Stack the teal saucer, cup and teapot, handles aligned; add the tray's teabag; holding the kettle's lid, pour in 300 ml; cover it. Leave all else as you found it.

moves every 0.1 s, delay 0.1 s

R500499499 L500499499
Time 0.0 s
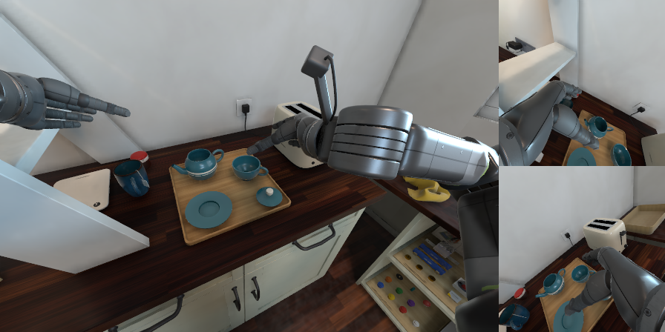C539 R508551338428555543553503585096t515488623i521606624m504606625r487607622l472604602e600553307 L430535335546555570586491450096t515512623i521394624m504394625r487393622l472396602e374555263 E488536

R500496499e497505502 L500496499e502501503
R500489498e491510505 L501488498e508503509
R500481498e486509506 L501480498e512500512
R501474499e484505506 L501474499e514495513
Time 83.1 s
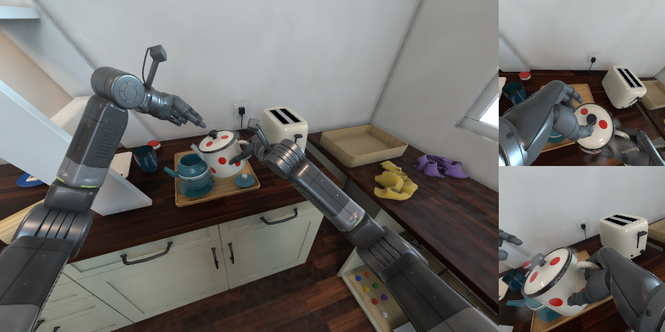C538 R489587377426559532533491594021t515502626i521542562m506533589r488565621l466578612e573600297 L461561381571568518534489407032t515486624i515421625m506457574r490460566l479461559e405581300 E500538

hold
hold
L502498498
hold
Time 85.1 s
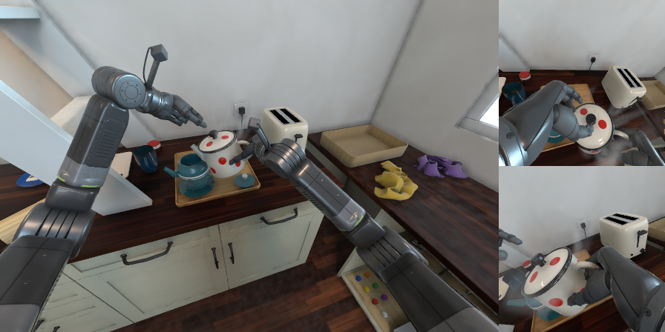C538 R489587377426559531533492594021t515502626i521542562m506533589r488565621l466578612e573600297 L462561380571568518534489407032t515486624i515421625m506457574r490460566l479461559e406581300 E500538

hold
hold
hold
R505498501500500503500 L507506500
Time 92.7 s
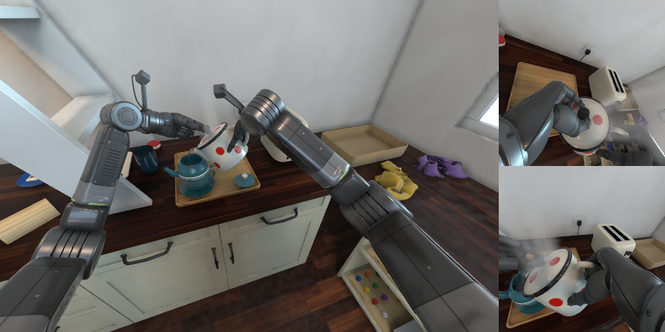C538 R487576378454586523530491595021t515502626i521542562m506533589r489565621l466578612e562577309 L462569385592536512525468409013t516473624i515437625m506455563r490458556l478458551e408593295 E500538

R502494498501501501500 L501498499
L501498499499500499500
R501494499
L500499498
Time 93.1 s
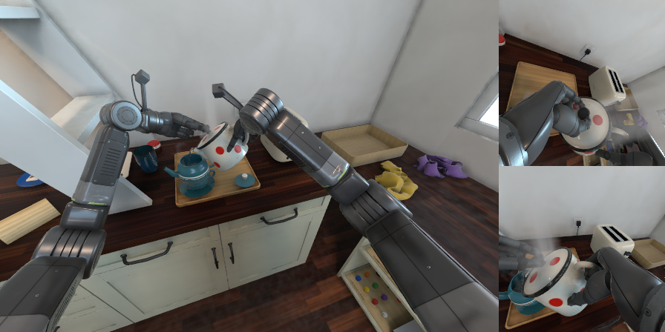C538 R487576378455586523530490595021t515502626i521542562m506533589r489565621l466578612e561577309 L462569385593535512525467409013t515473624i515437625m506455563r490458556l478458551e409593296 E500538

hold
R502495498500500501500
R502495498
L501499498500500499500
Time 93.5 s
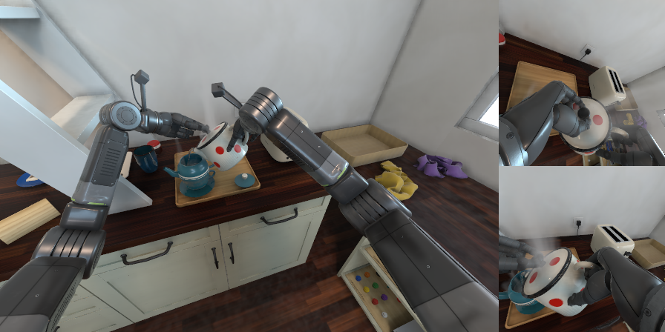C538 R487575379456587523530491595021t514502626i521542562m506533589r489565621l466578612e561576309 L462569385593535512525467409013t516473624i515437625m506455563r490458556l478458551e409593295 E500538

R501495498
Lt499488497
hold
hold
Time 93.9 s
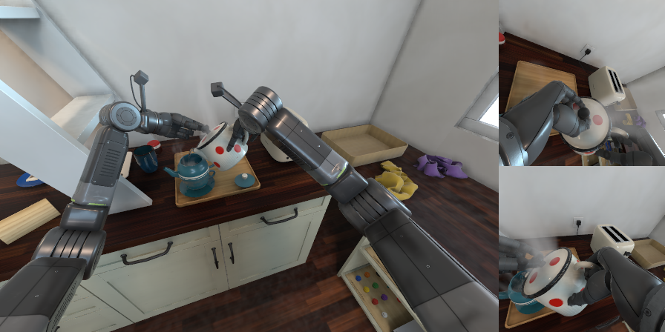C538 R487575379456587523530491595021t514502626i521542563m506533589r489565621l466578612e561576309 L462569385593534512524466409013t515473624i515437625m506455563r490458556l478458551e409593295 E500538

hold
hold
hold
hold
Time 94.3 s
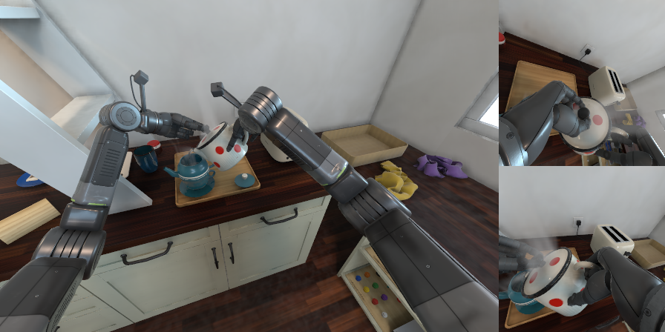C538 R487575379456587523530491595021t514502626i521542563m506533589r489565621l466578612e561576309 L462569385593534512524466409013t515473624i515437625m506455563r490458556l478458551e409593295 E500538

hold
hold
hold
hold
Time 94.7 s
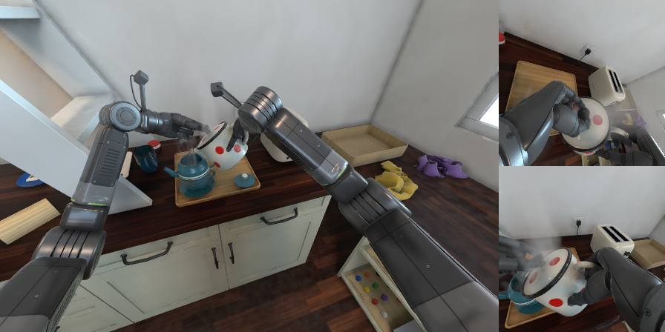C538 R487575379456587523530491595021t514502626i521542563m506533589r489565621l466578612e561576309 L462569385593534512524466409013t515473624i515437625m506455563r490458556l478458551e409593295 E500538

hold
hold
hold
hold
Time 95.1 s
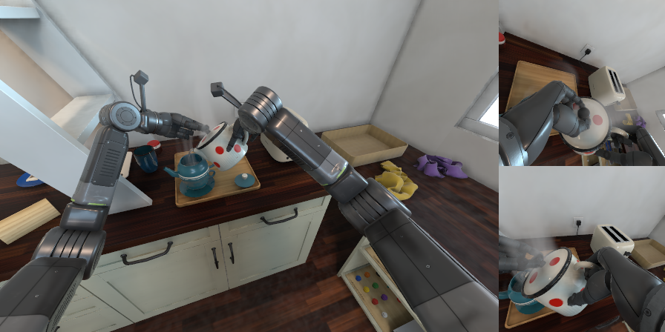C538 R487575379456587523530491595021t514502626i521542563m506533589r489565621l466578612e561576309 L462569385593534512524466409013t515473624i515437625m506455563r490458556l478458551e409593295 E500538

hold
hold
hold
hold
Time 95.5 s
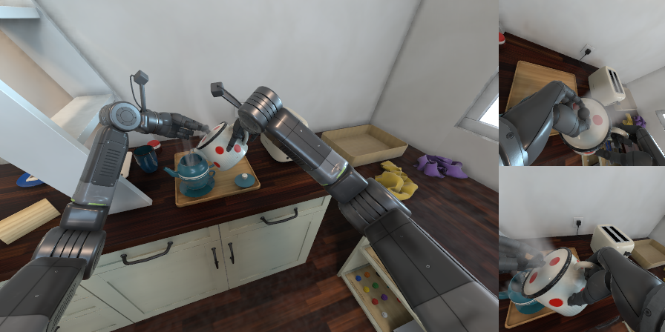C538 R487575379456587523530491595021t514502626i521542563m506533589r489565621l466578612e561576309 L462569385593534512524466409013t515473624i515437625m506455563r490458556l478458551e409593295 E500538

hold
hold
hold
hold
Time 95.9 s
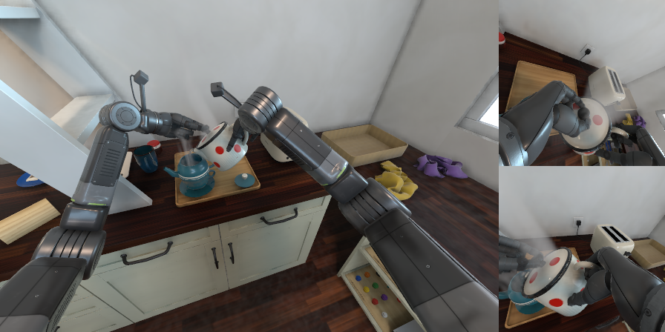C538 R487575379456587523530491595021t514502626i521542563m506533589r489565621l466578612e561576309 L462569385593534512524466409013t515473624i515437625m506455563r490458556l478458551e409593295 E500538

R501495499501500501500 L501499499
L501499499500500499500
hold
R502495498
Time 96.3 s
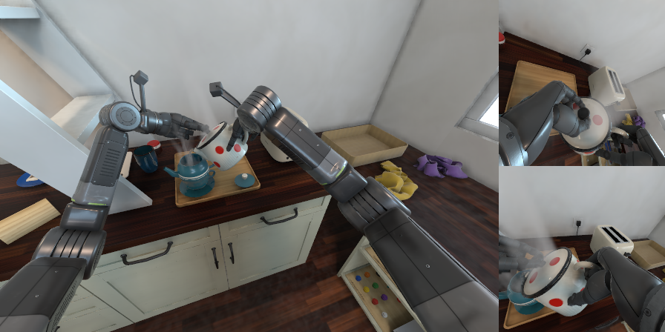C538 R487575379457587523530490595021t514502626i521542562m506533589r489565621l466578612e560576310 L462569385593534512524466409013t515473624i515437625m506455563r490458556l478458551e409593295 E500538

hold
hold
hold
L501499498
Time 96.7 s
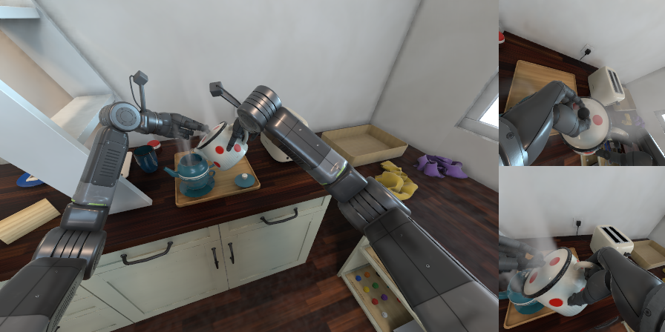C538 R487575379457587523530490595021t514502626i521542563m506533589r489565621l466578612e560576310 L462569385593533512524466409013t515473624i515437625m506455563r490458556l478458551e409594295 E500538

hold
hold
hold
hold
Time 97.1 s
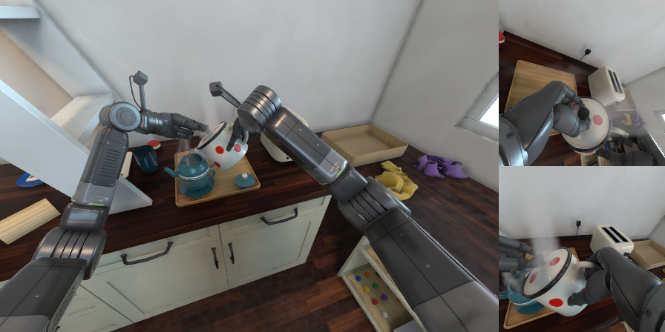C538 R487575379457587523530490595021t514502626i521542563m506533589r489565621l466578612e560576310 L462569385593533512524466409013t515473624i515437625m506455563r490458556l478458551e409594295 E500538

R501494498500500501500 L500499498500500499500
R500492498500500499500 L498499499499500497500
R500492499
R501494499500500501500
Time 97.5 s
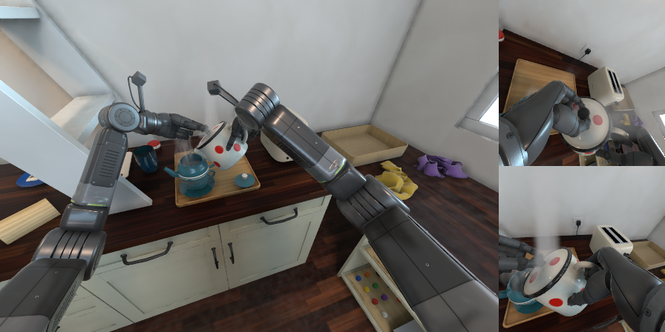C538 R486574379459588522529490595021t515502626i521542563m506533589r489565621l466578612e559574310 L461569385594531512523465409013t515473624i515437625m506455563r490458556l478458551e408594295 E500538

R502495499
L501498498
R502494498501500502500 L500498498500500499500
hold
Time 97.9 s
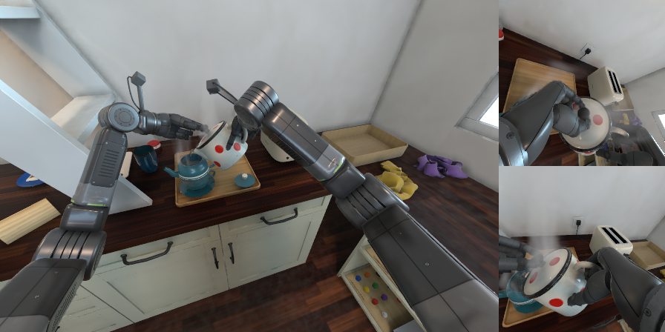C538 R486574379459589521529491595021t514502626i521542563m506533589r489565621l466578612e559574310 L461569385594531512523464409013t515473624i515437625m506455563r490458556l478458551e409594295 E500538

R501495498
hold
R501495499501500501500
hold
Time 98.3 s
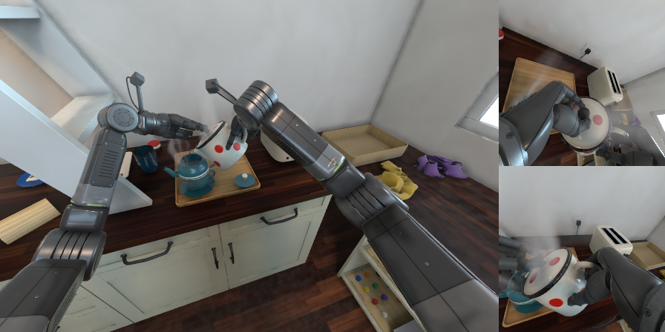C538 R486574379460589522529490595021t514502626i521542563m506533589r489565621l466578612e559573310 L461569385595530512523464410013t515474624i515437625m506455563r490458556l478458551e409594295 E500538

hold
hold
hold
hold
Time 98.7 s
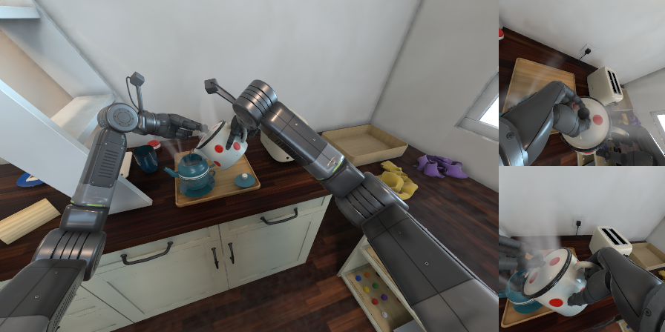C538 R486574379460589522529490595021t514502626i521542562m506533589r489565621l466578612e558573310 L461569385595530512523464410013t515473624i515437625m506455563r490458556l478458551e409594295 E500538

hold
L501499499
L500499499500500499500
R501495498500501502500
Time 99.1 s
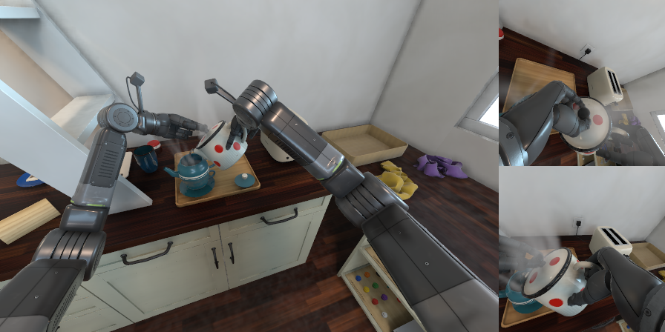C538 R486574379460589522529490595021t514502626i521542563m506533589r489565621l466578612e558573310 L461569386595530512523464410013t515474624i515437625m506455563r490458556l478458551e409594295 E500538

hold
R502495498500500501500
R502495498
hold
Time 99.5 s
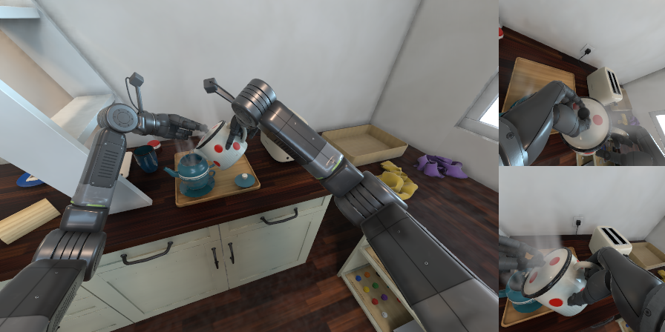C538 R486574379461590521529490595021t514502626i521542562m506533589r489565621l466578612e558572311 L461569386595529512523464410013t515474624i515437625m506455563r490458556l478458551e409594295 E500538

hold
R501495499 L500499498500500499500
hold
hold
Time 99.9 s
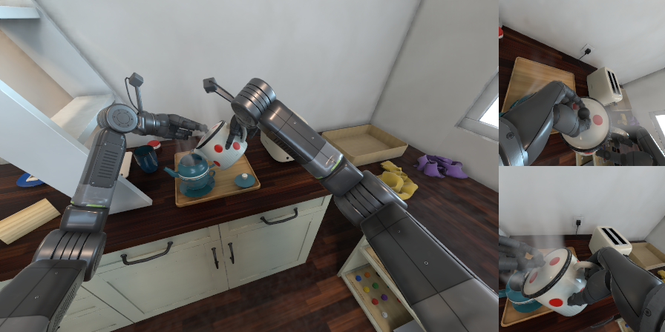C538 R486573379461590521529490595021t514502626i521542562m506533589r489565621l466578612e558572311 L460569386595528512522463410013t515473624i515437625m506455563r490458556l478458551e409594295 E500538

R502495498
R502495498501500501500
hold
R502496498501500503500
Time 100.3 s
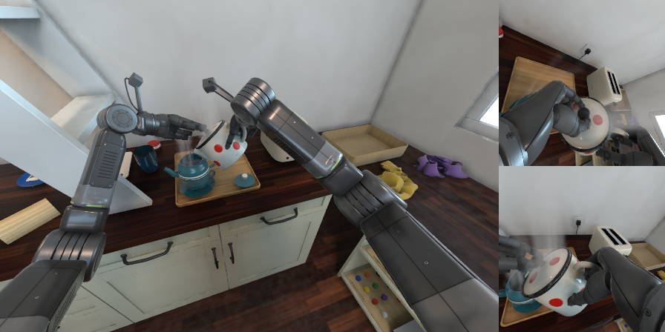C538 R486573379462590521529490595021t514502626i521542562m506533589r489565621l466578612e557572311 L460569386595528512522463410013t515474624i515437625m506455563r490458556l478458551e409595295 E500538

R506501497502500508500 L506498497501500505500
R510507496503501512500e519519494 L511498496503500511500
R513511496504501515500 L514499495504500514500
R512511496504500516500 L515499495504500514500
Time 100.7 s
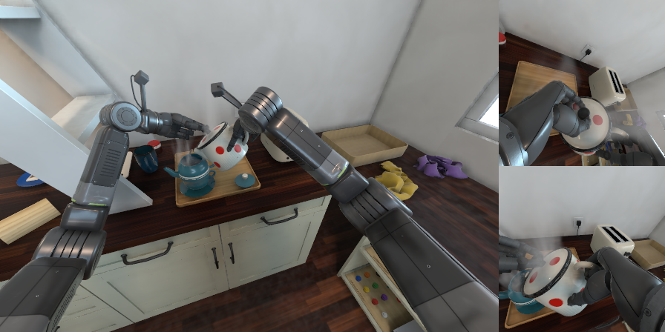C538 R488576379454586523530490595021t514502626i521542562m506533589r489565621l466578612e561576309 L463569385592537513526468409013t515473624i515437625m506455563r490458556l478458551e409594295 E500538

R510512496504500516500 L514500495503500514500
R508512496504500516500 L512500495504500513500
R507513497504500516500 L511501495504501513500
R506512497504500516500 L511501495503501514500
